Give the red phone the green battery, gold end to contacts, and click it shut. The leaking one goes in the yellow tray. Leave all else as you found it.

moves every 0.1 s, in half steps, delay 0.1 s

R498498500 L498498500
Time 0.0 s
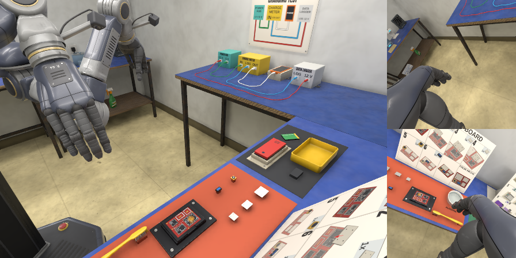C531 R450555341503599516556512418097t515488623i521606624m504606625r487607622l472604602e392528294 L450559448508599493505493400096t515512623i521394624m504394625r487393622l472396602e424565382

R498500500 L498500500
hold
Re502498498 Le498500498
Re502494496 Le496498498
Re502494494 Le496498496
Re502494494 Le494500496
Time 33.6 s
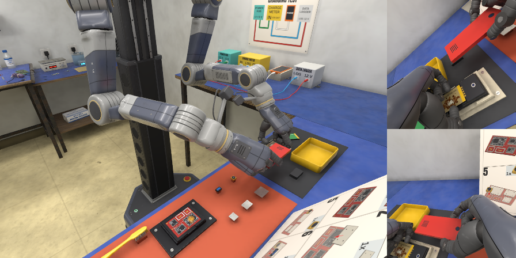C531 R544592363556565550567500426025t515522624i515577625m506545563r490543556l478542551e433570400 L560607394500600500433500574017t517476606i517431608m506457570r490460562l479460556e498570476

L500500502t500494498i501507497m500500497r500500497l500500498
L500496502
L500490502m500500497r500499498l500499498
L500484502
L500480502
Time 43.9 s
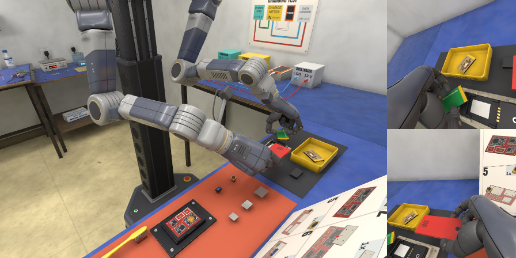C531 R544592363556565551567500426025t515522624i515577625m506545563r490543556l478542551e433570400 L569601403500600501400499509018t517477607i517432608m506455563r490458556l478458551e489565463

L473502479502578502500
L471506478504570506500
L473508479506544508500
L477510483508518506500
L483508489506504504500
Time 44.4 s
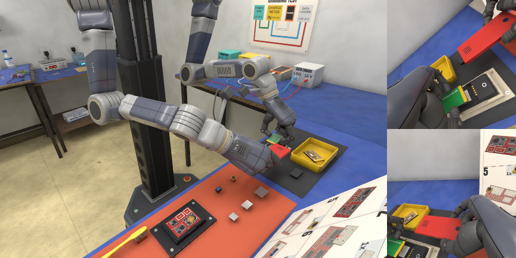C531 R545592363556565550567500426025t515522624i515577625m506545563r490543556l478542551e433570400 L562602397498600504431496572018t517477607i517432608m506455563r490458556l478458551e497569472

L490504495502500504500
L496500500500500502500
Lt498495497r500499500
hold
hold
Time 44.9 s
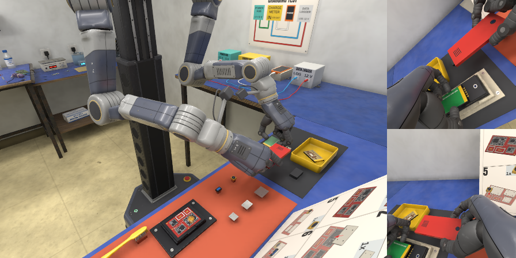C531 R544592363556565550567500426025t515522624i515577625m506545563r490543556l478542551e433570400 L559603395496600507433492574018t517477607i517432608m506455563r490458556l478458551e496568469

L502504502506502500500
L506508500510502497500
L504508500
L500506502502500500500e495496490
L498504502498500504500
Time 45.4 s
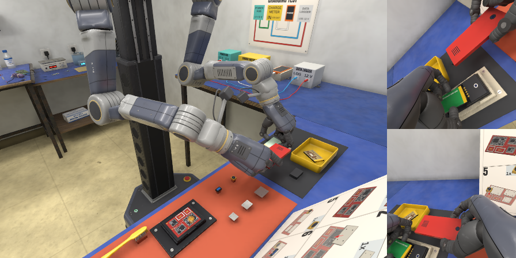C531 R544592363556565550567500426025t515522624i515577625m506545563r490543556l478542551e433570400 L560604395497599511434489574018t515476607i517432608m506455563r490457556l478458551e495567466

L496502500494500506500
L498502502490500509500
L502504504489500511500
L504504502490500507500
L502502500492500500500
